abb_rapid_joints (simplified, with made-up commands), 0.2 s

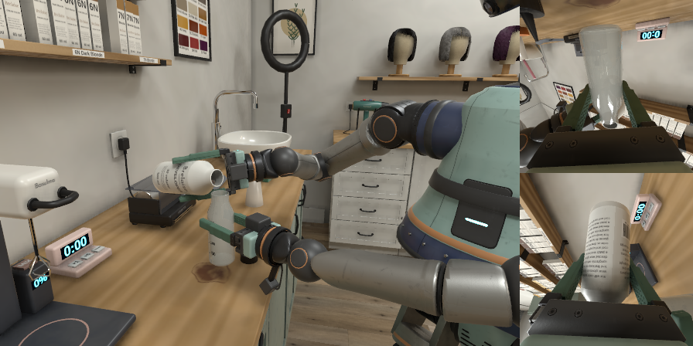R joints -9 58 6 131 -7 -54 -18, 503 -416 209, 95 -29 -11, -6 17 -98, 70. L joints 63 -15 -90 55 -146 -11 -150, 458 -343 135, 23 -97 0, 97 23 -1, 52. Torso joints 369. Camera 730 231 411, -53 -81 -27, -84 55 1
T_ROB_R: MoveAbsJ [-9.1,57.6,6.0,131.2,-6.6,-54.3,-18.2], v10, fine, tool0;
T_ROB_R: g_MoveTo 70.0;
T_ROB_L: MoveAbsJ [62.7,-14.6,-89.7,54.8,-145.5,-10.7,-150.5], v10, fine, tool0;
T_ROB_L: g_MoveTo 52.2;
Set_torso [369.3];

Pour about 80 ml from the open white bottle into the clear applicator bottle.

T_ROB_R: MoveAbsJ [-9.1,57.6,6.0,131.2,-6.6,-54.4,-18.3], v10, fine, tool0;
T_ROB_R: g_MoveTo 63.8;
T_ROB_L: MoveAbsJ [62.7,-14.5,-89.6,54.9,-145.5,-10.7,-150.5], v10, fine, tool0;
T_ROB_L: g_MoveTo 45.9;
